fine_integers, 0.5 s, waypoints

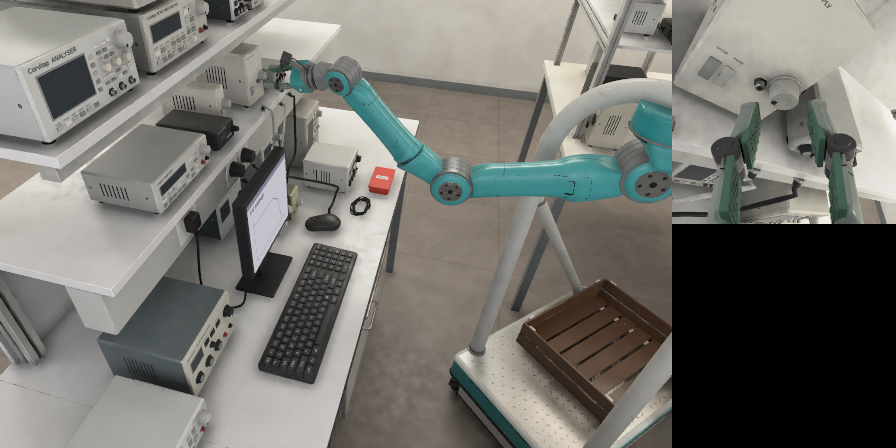R 932 -721 1338, 44 -86 -25, -52 -47 71, 36. Camera 1410 430 1842, -40 -66 -64, -87 50 2
93188,-72055,133755,18901,-2619,8497,3645

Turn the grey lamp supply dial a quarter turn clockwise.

94242,-73602,133561,18880,-2610,8542,3644
